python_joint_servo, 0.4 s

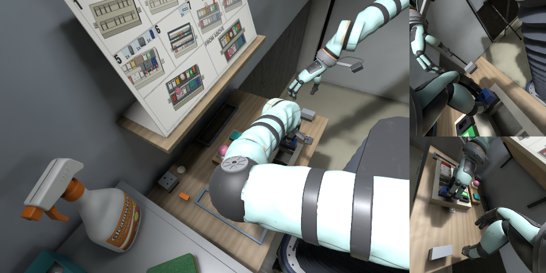R joints 38 76 -61 128 60 -46 39, 373 -207 120, 0 0 -100, 71 71 0, 51, tips 13 8 104, 17 71 105, 4 71 105. L joints 74 29 -93 98 86 -42 6, 347 -53 67, -5 8 -100, 1 100 8, 17, tips 13 -24 104, 17 -53 105, 4 -54 105. Torso joints 290. Base. Camera 269 408 671, 43 -44 -79, -82 -56 -14
right.servo_j([0.666, 1.327, -1.065, 2.236, 1.043, -0.800, 0.673])
right.gripper.move(0.051)
right.move_thumb(0.013, 0.008, 0.104)
right.move_index(0.017, 0.071, 0.105)
right.move_middle(0.004, 0.071, 0.105)
left.servo_j([1.283, 0.504, -1.626, 1.708, 1.495, -0.733, 0.112])
left.gripper.move(0.017)
left.move_thumb(0.013, -0.024, 0.104)
left.move_index(0.017, -0.053, 0.105)
left.move_middle(0.004, -0.054, 0.105)
torso.move(0.290)
base.move(0.000, 0.000, 0.000)

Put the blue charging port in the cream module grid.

right.servo_j([0.667, 1.327, -1.066, 2.235, 1.045, -0.800, 0.672])
right.gripper.move(0.050)
right.move_thumb(0.013, 0.007, 0.104)
left.servo_j([1.209, 0.556, -1.605, 1.764, 1.336, -0.649, 0.113])
left.gripper.move(0.002)
left.move_thumb(0.015, -0.043, 0.098)
left.move_index(0.017, -0.041, 0.101)
left.move_middle(0.004, -0.047, 0.102)
